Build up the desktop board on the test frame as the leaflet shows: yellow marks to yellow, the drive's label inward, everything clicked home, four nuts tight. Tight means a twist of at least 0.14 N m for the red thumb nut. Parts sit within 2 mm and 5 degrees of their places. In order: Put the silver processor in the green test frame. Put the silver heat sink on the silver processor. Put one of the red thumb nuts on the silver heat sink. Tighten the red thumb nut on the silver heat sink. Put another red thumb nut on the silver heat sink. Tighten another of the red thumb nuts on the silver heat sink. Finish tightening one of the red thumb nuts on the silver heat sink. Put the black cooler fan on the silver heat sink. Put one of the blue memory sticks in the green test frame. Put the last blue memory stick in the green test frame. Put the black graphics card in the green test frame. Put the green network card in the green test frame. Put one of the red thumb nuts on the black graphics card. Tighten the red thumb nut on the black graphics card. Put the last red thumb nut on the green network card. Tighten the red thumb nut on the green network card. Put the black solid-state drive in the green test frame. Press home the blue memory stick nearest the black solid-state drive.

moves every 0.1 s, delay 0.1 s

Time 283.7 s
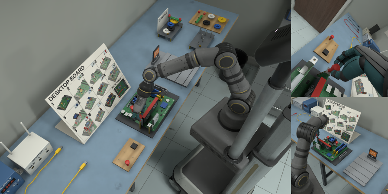C552 R492758422501600501433501426015t512525604i520552605m506552605e580682444

R501499502500560501500
R501499501500555501500e515493466
R500499500500553501500
R500499500500554501500e502501465
R499499501501556502500t502507498i498493498m499496498
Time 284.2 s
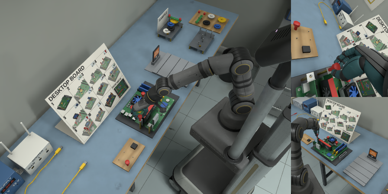C552 R492759423502600500400502498014t513527604i521554605m506554605e589678431

R499498501502561502500
R499498502503568501500
R499498502503574501500
R499498502503577501500
R499498502503578500500t502509498m501498500
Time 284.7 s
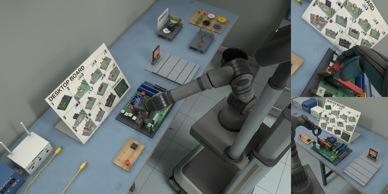C552 R492759422501600498431503572015t513525604i520553605m505552604e584681418

R500498502503578500500
R501499501502564499500
R501499500502541499500t503512497i500497499m500499500
R501499500501520499500
Rm500499500
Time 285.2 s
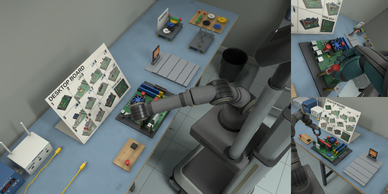C552 R492758423500600500516500599015t512524604i520551605m506552604e567695408

Ri499496499m500499499
hold
Rt503510497
R500500502500499500500t501505499i500498499m500499500
R500500502500498500500t500499500i501500500m500500501
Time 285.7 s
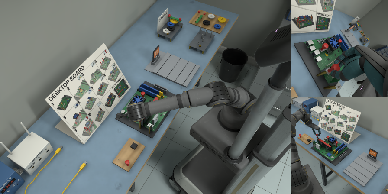C552 R492758422500600500522500598015t513525604i520552605m506552604e566697407

R500500502500486500500t500499500i500501500m500501500
R500499502500467500500t500498500i500502500m500502500
R500499501500450500500t500498500i500503500m500503500
R501499501500439500500t500498500i500504500m500504500
R501500500500435500500t500498500
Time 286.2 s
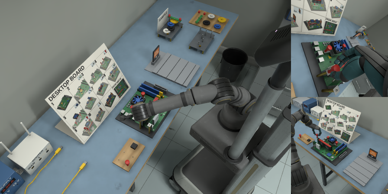C552 R492758423500600500497500600020t513521605i520554605m506554605e571692408

R501500500500433500500
R501500499500433500500
R501499500500433500500t500501500m500501500
R502499500499436500500i500501500
R501499501499441501500
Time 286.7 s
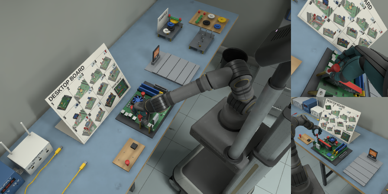C552 R492759423501600500421501561025t513520605i520557605m506557605e585680420

R500498502499446501500
R499498502500449502500
R499497503500450502500
R499497502499455502500t500505500i500497500m500497500e492502526
R498497502498469502500t500506500i500496500m500496500
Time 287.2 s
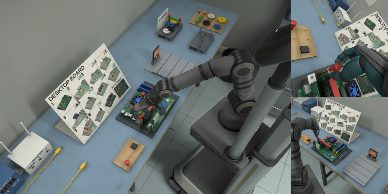C552 R493759422502600501400502492025t513521605i520558605m506558605e589678430

Ri500496500
Rt500505500i500501500m500496500
R500498500499498500500t500500499m500496501
Rm500496500
R500499501500505500500t500505498i499497499m500499499
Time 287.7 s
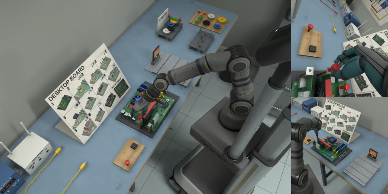C552 R492758423500600500406500465017t513525605i520556605m506553605e587678435

R501500501500518500500t501511498i499494499m500498498
R501500501500531500500t501514497i499493499m499497498
R501500500500540500500t501512497e507498477
R500499500500545500500m500496498
R499499500500548501500t503510497
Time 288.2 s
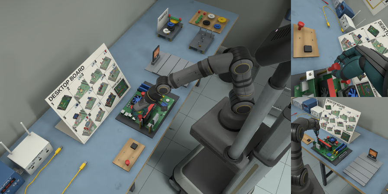C552 R493759423501600501401501489014t511527604i520555605m505553605e588678432

R499499501500553501500i499494498
R498499501501559501500
R498499502502564502500
R499498502502568502500
R499498501502558502500t507510497
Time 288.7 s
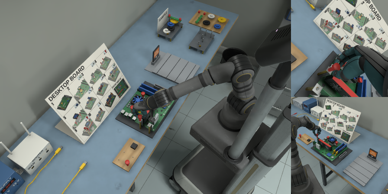C552 R492759422502600499417502556013t509527604i520554605m506553604e586679422

R499498500502539501500
Rt510511497
Rt512511497m499499500
hold
hold
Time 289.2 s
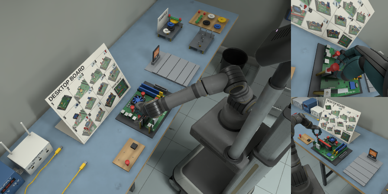C552 R493759423501600500455500589011t507528603i520553604m505550603e579684414

hold
Rt506505499i500498499
R498499499499496500500t499500500i500499500
R498499499499480500500t500499500i500501500m500501500
R499499499499463500500t501499500i500502500m500502500
R500499500500448500500t502498500i500502500m500503500
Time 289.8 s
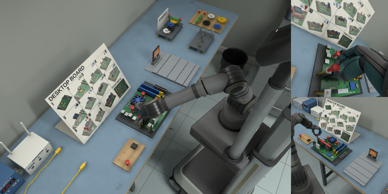C552 R492758423501600500452500588013t505527604i520554605m505550604e580684415

R501499500500442500500t502498500i500503500m500503500
R501499500499440500500t501497500i500502500m500503500
R501499501499443501500i500499500
R500498502500456502500t500499500i500499500m501502500
hold
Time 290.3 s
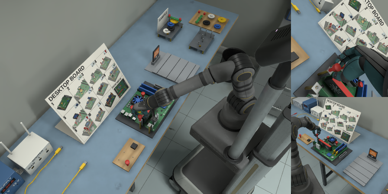C552 R493759422502600500406502533020t507523604i520557605m504556604e588678425

hold
Rt506501501i500500501m500501501
Rt506504501i500497501m500497501
hold
Rt502505500i500494500m500496500
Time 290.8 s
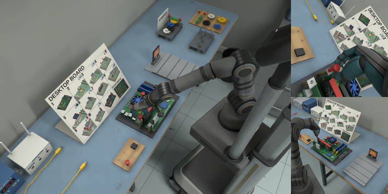C552 R492758422500600501401500511020t511524604i520556605m505557605e589678428

Rt501500500i500497500m500495500
Rt501505499i500497499m500499500
Rt502516495i498492497m500494498
Rt504527489i498487495m499490495
Rt504530486i497485494m499487493
R500499501500507500500i497484494
R500499501500516500500
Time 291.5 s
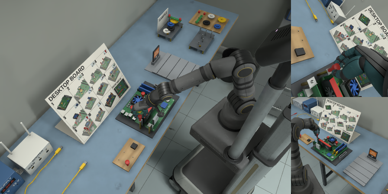C552 R492758422500600501401500511013t512527604i520552605m505552605e589678428

R500499501500525500500
R500499501500529500500t506528487m500487494
R500499502500531500500
R500499502500532500500
R500499503500532500500
